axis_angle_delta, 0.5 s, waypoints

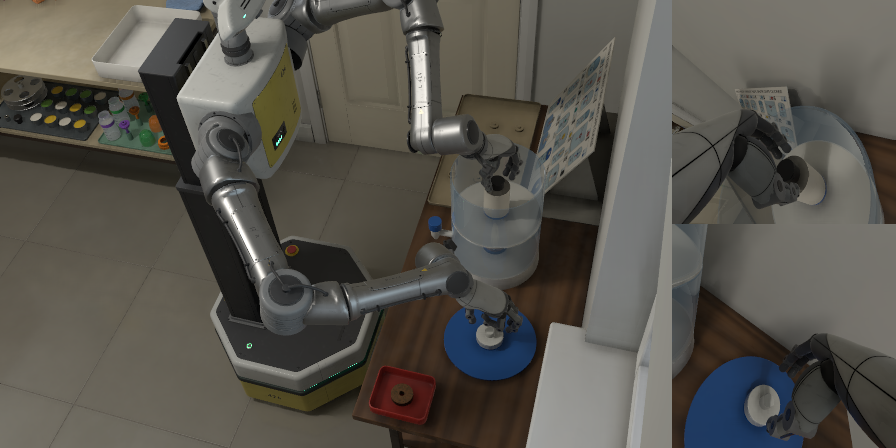R 698 -293 850, 2 0 -100, 100 0 2, 65, tips 12 10 134, 25 91 135, 7 92 136, -11 44 72. L 662 -42 1039, 1 -1 -100, -55 -83 0, 44, tips 14 -21 134, 26 -81 135, 7 -81 136, -11 -43 71. Base. Camera 866 -1249 2382, -30 57 -76, 94 32 -13

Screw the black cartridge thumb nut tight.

right position: 0.0 0.0 0.0; rotation: -0.26 -0.18 -0.95 0.3; gripper: 6.6; thumb: 0.0 -0.1 0.0; index: 0.0 0.0 0.0; middle: 0.0 0.1 0.0; ring: 0.0 0.0 0.0
left position: -0.1 0.0 -0.1; rotation: 0.01 0.03 1.00 41.0; gripper: 4.5; thumb: 0.0 0.0 0.0; index: 0.0 0.0 0.0; ring: 0.0 -0.1 -0.1
base: 0.0 0.0 0.0
